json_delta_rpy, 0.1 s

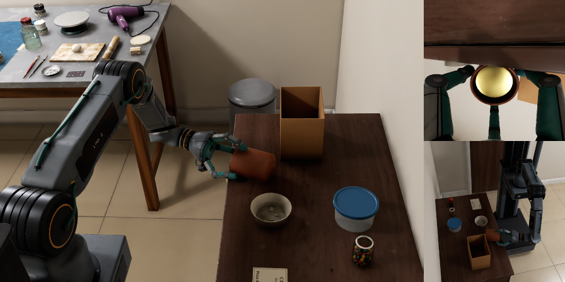R 519 -334 42, -38 -92 -14, 78 -39 49, 78, tips 0 -48 146, 42 24 146, -39 22 147. Camera -516 -436 921, 78 13 -61, 11 -99 -8

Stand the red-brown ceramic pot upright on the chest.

{"arm": {"grip": 0.41, "thumb": {"thumb_x": 0.0, "thumb_y": 8.6, "thumb_z": -2.8}, "index": {"index_x": -10.4, "index_y": -5.8, "index_z": -4.5}, "middle": {"middle_x": 10.3, "middle_y": -5.6, "middle_z": -5.0}}}
